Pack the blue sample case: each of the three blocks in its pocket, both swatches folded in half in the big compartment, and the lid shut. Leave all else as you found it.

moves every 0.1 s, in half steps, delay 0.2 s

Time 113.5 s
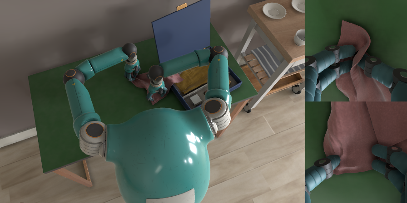C563 R497783400499600500581501559042t500470645i512529646m488529646e569720421 L464783434499600499571502571000t500507642i512494641m488493642e405720390

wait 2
Rt500516501i500489502m500489502
Rt500524495i500479494m500479494
Rt500526493i500479493m500479494
Rt500525490i500480492m500479493
Rt500518492i500482491m500481491
Ri500483492m500482492
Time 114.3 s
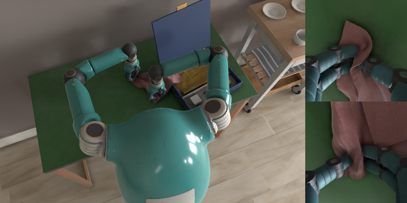C563 R497783400499600499581501559001t500493641i512509642m488512643e569720421 L464783434499600499571502571000t500507642i512494641m488493642e405720390

Rt500512494m500482491
Rm500483491
Rm500483491
R501502498
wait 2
R501476498498498499500t500502500i500502502m500501502e498478503 L497478500500502500500t500497499i500497503m500498502
R500448497498494499500t500512494i500494499m500493499 L493450500500504500500t500486493i500505500m500506499
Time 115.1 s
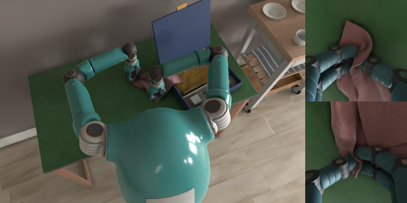C563 R497783400499600500581501559000t500495641i512507642m488508642e569720421 L464783434499600499571502571000t500507642i512494641m488493642e405720390

R498424499500490500500t500521487i500486494m500486494 L492424501501508498500t500477486i500513495m500514495
R500412497500488500500t500522486i500484493m500484493 L490412503501510498500i500516493m500516493
R498404499501486498500i500484493 L490404503498510499500t500478486
R498404499501486498500m500484493 L488404503498512499500m500517493
R493406502498486499500i500484493 L481406506501512498500
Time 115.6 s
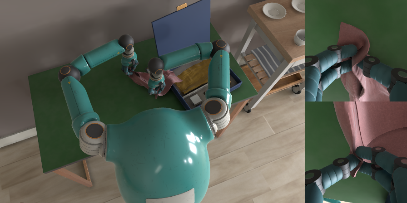C563 R497763400500600500575500566000t500496642i512507643m488508643e568707422 L461763435499600499575501566000t500505642i512493643m488492643e402709390

R488408506498486499500 L474408508501508498500i500516492
R486412515501480498500t500522486i500484492e484442495 L465410506502498501500
R485418526503472500500e490428490 L453414502503486502500e479440479
R483420540506464502500e491436488 L440414497506470502500m500517492e465430466
R479422551509456502500i500483492m500484492e487454490 L430414492509456502500e459436459
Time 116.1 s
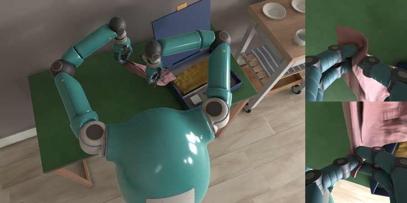C563 R494738403500600501562499579000t500496642i512507643m488508644e565690421 L454737436500600501577499564000t500505642i512494643m488492643e399695387

R471428561508452499500e480452490 L424418490509452502500e461434453
R462430569508452499500e470454490 L421420495509452502500e465444453
R456436575510452500500e463460489 L420428497508450503500e471456455
R451442581512452501500e458462489 L424436498509450504500e475452453
R449456587513454502500e453476492 L428450503512450504500e477462457
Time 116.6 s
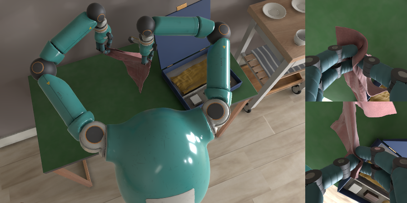C563 R484718420496600508523493597000t500496642i512507643m488508644e559678418 L434715433497600508544494590000t500505642i512494643m488492643e389679375

R447470590516454502500e450494497 L431466508514452501500
R445486596522456501500e448502499 L436484512519454502500
R444498598526458499500e447504497 L441498518522456504500
R442504599527460501500 L446508522525456504500
R445510596526462502500 L450518523523460503500
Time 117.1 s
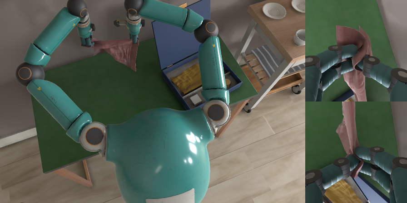C563 R468710444489597520482478596000t500496642i512506643m488508644e544675416 L418706436490597521503479598000t500505642i512494643m488492643e383674366

R457512580522470501500 L463520519518468503500
R470510560516480499500 L474516515513476502500
R489508534510490500500 L484510508
Rm500483492
hold
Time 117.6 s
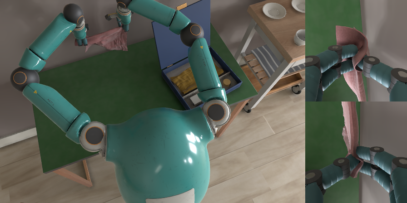C563 R456711461481593531460464584000t500496642i512506643m488508644e533678415 L410709440482593532480465592000t500505642i512494643m488492643e380676363

hold
R507504508t500522486
hold
hold
hold
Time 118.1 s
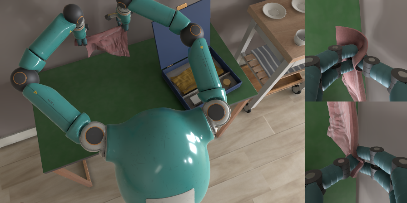C563 R456711461480593531460463584000t500496642i512506643m488507644e534678415 L410709440482593532480465591000t500505642i512494643m488492643e380676363

hold
hold
hold
hold
hold
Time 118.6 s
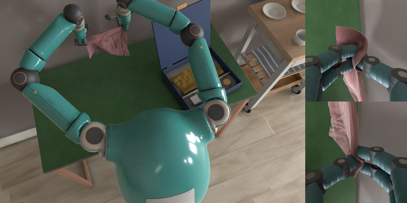C563 R456711461480593532460463584000t500496642i512506643m488507644e534678415 L410709440482593532480465591000t500505642i512494643m488492643e380676363

hold
hold
hold
hold
hold
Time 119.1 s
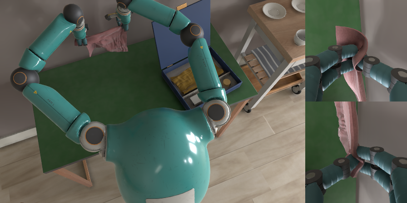C563 R456711461480593532460463584000t500496642i512506643m488507644e534678415 L410709440482593532480465591000t500505642i512494643m488492643e380676363

hold
hold
R510530510498502496500 L492530497497496500500
R512554511495502494500 L492558494494494498500
R514572508493502492500 L493574492492496497500
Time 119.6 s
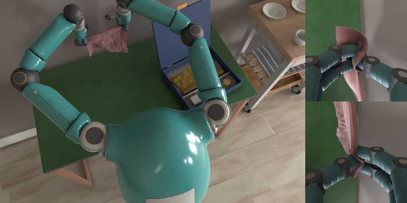C563 R456713461481593531459464584000t500496642i512506643m488507644e533679416 L410711440482593532480465591000t500505642i512494643m488492643e379676363

R517574498493504492500 L496576485491498496500
R523568483492504491500 L503570470488498496500
R530558470490502493500 L510558457488498496500
R533552463490502493500 L515554451489498494500
R533552460490502493500 L514554448489498494500
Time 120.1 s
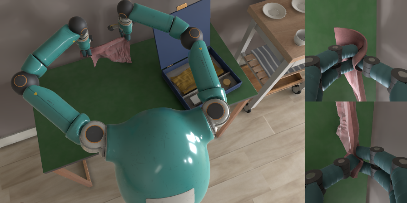C563 R459730456486596523458473587000t500496642i512506643m488508644e536687419 L412728434486596524477474594000t500505642i512494643m488492643e376682362

R533552460492502491500 L514552448488498496500e486508482
R534552458492502491500 L515552446488498496500
R534550458490502493500e530518507 L515552446488498496500
R533550460490502493500 L515552446488498496500
R533552460490502493500 L514554448489498494500
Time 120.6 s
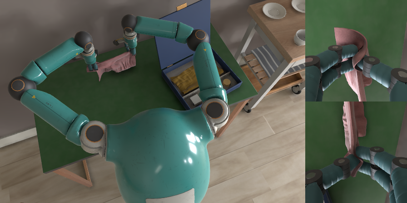C563 R464741444491598515457482588000t500496642i512506643m488508644e542693421 L418740422491598516476482595000t500505642i512494643m488492643e373685358

R534554458490502493500 L515556446489500494500
R531550459492502491500 L515552446488500496500
R533552457492502491500 L515552446488498496500
R531552459490502493500 L515552446488498496500
R534552458490502493500 L517554445488498496500
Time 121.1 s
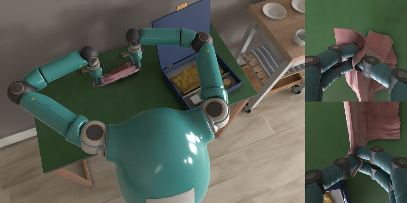C563 R471755429496600506457493590000t500497642i512506644m488508644e548700423 L425755408496600507475493597000t500505642i512494643m488492643e370690356

R533552457492500491500 L517554445488500496500
R533552457492500491500 L517554445489500494500
R533552457490502493500i500483492e514522501 L515552446489498494500
R531550459490502493500t500522486 L515550446488498496500
R531540463489502492500 L515542451486500495500e497516500
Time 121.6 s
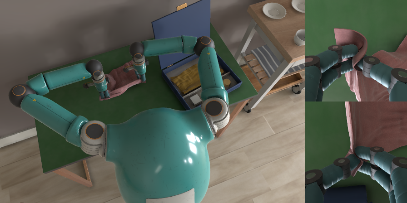C563 R477766417501600498456502590000t500497642i512506644m488508644e551706423 L431767396502600499475501597000t500505642i512494643m488492644e369694356

R527530468487500490500 L511534456485500494500e498510499
R521528479487500490500 L507530468485500494500
R516530489490500490500m500482491 L501530478486500495500
R510532503 L493532492
R505530514498502496500 L488528503
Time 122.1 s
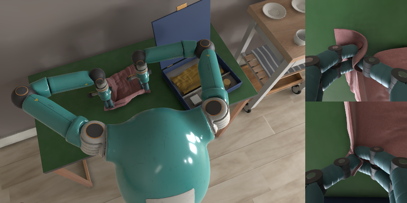C563 R482775407508599486457516589000t500497642i512506644m488508644e552711423 L436776386508599487476514596000t500505642i512494643m488492644e369699357

R506520515 L490520500
R508510509 L492510497497500500500
hold
hold
R500500500500500500500 L500500500500500500500
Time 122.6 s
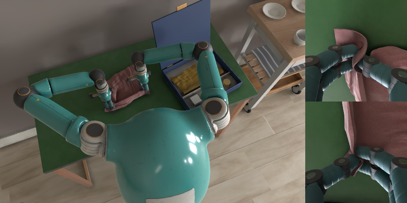C563 R482778409509598485458517589000t500497642i512506644m488508644e551714423 L435780387509599486476516596000t500505642i512494643m488492644e369701357

hold
Ri500483491
hold
R500500500500500500500 L500500500500500500500
hold
hold
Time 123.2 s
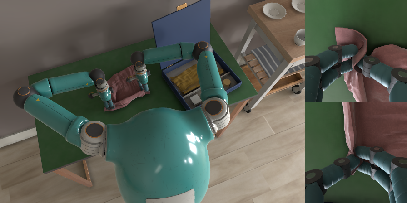C563 R481778408508598484458518589000t500497642i512506644m488508644e550714423 L436779387510599487476515596000t500505642i512494643m488492644e369701357

hold
hold
hold
R500500500 L500500500
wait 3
Rt500521487i500484492m500484492 Lt500479487i500514493m500515493
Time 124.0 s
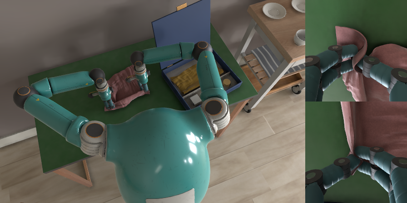C563 R481778408508598485458517589000t500497642i512506644m488508644e550713423 L436779388510599487476515596000t500505642i512494643m488492644e369701357

Rt500505496i500498498m500497498 Lt500495496i500500499m500502499
Rt500479502i500520502m500519502 Lt500520503i500479503m500481503
Rt500469504i500532503m500529503 Lt500532503i500468503m500471503
Rt500465503i500531502m500530502 Lt500534503i500470502m500470502
Rt500478501i500518500m500518500 Lt500521501i500482501m500482501
Rt500490500i500507500 Lt500509500i500493500
Rm500502500 Lm500498500
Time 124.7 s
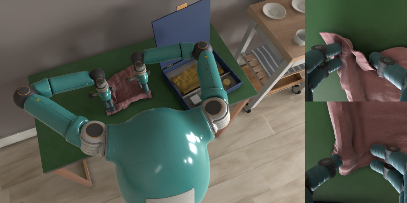C563 R481778408508598485458518589045t500470646i512532647m488532647e550713423 L436779388510599486476515596046t500532645i512468646m488468647e369701357

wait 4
R502500501 L498500499
R510498507503498500500 L492504494498500503500
R514492511504498498500 L487502490
R508478509506500499500 L491486496500500503500
R500464507508500503500 L493468502502500504500
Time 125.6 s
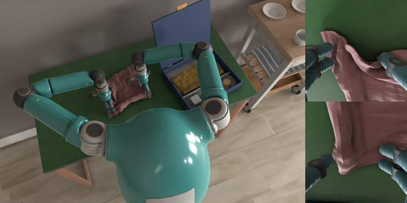C563 R482777409509599486457516589062t500460646i512539647m488539646e552713423 L435779387508599486476516596062t500540645i512461647m488461647e369701356

R493460510506500505500 L496458509506500505500
R491460516506500505500 L494456515506498505500
R483456530508500503500 L489454524506492505500
R473454542509502504500 L483450540508488506500
R466452552511502506500 L472446557510482507500
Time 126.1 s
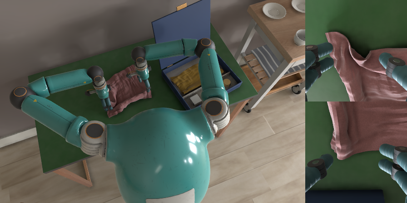C563 R481769412506599491456510589062t500460646i512539647m488539646e552708423 L433771388505599489475512596062t500540645i512461647m488461647e368696355

R466456552509502504500 L469448564511478508500
R473464542506502505500 L475460553510482507500
R484478528505500504500 L483474535506488505500
R492490514 L492486517
hold
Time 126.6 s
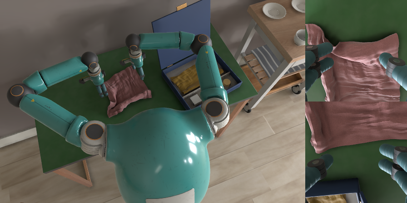C563 R473756426501600499458501591062t500460646i512539647m488539646e547701423 L425757403500600498459501591062t500540645i512461647m488461647e370691355

L500500500500500500500
hold
R499506502 L503506502e504496505
R492524507e496506499 L510524507500498500500e506504512
R488546513500498500500 L515544514e507516520
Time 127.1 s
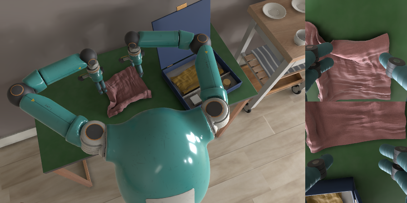C563 R472756427501600500457500591062t500460646i512539647m488539646e546701423 L425756404499600499457500590062t500540645i512461647m488461647e370690356

R481566521502496501500 L521566521500496497500
R480582523500496503500 L526580522500496497500
R485578516 L518576516
R493564510500498500500 L510562507
R498546503 L502546501
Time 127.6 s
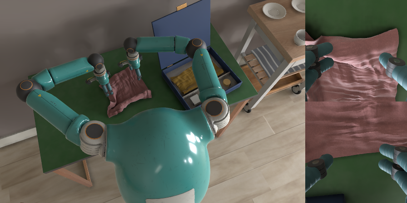C563 R468772431500600500455500590062t500460646i512539647m488539646e543708422 L430772409500600499455501589062t500540645i512461647m488461647e373697362

R500534500 L500534500
R500524500 L500524500
R500518500 L500520497500498500500
R500510500
L500504500
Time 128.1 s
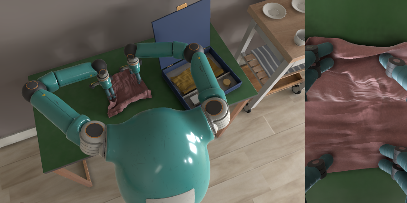C563 R467783432500600500455500589062t500460646i512539647m488539646e541715421 L431782409500600499454501589062t500540645i512461646m488461647e374704365

R500502500
hold
L500504500500500500500i500499501
hold
L500504500498500499500t500500501
Li500498501
L500504500
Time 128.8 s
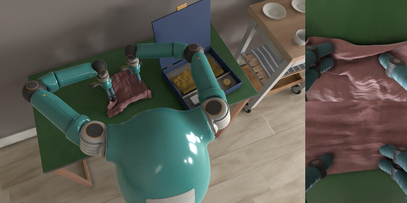C563 R467783432500600501455499589062t500460646i512539647m488539646e541715421 L431782409501600499455502589062t500540645i512462647m488461647e374704365

Ri500500499
Li500498500
L500504500
R500504500t500500499
Ri500500501 L500504500500500500500
Lt500500499
Li500498500
Rt500500501m500500501 L500502500
L500502500
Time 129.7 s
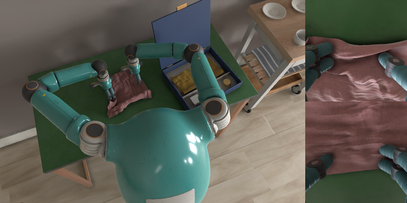C563 R467783432500600501455499589062t500460645i512539646m488539646e541715421 L431782409500600499455501589061t500540645i512461647m488461647e374704365

hold
L500502500498500499500
Rm500501500 Lt500500501
Ri500501500
L500504500i500498500
R500504500500500500500 L500504500
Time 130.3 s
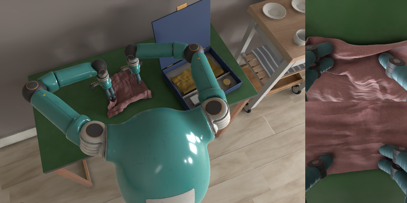C563 R467783432500600501455499589062t500460646i512539647m488539647e541715421 L431782409501600498455502589062t500540645i512461647m488461647e374704365

Lt500501500
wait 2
R500506500498500499500
hold
R500506500498500499500
Ri500501500 Li500500501
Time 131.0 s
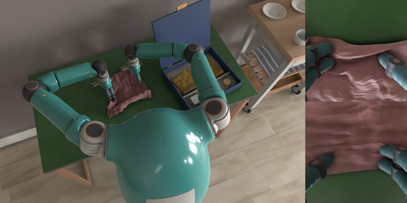C563 R467783432500600500455500589062t500460646i512539647m488539646e541715421 L431782409501600499455502589062t500540645i512460646m488461647e374704365

hold
Rt500500499
Rm500502500
hold
R500504500m500502501
Rt500500501
Li500500499
hold
Ri500501500 Lt500501501
hold
L500504500500500500500
hold
Ri500500501 Lt500501500
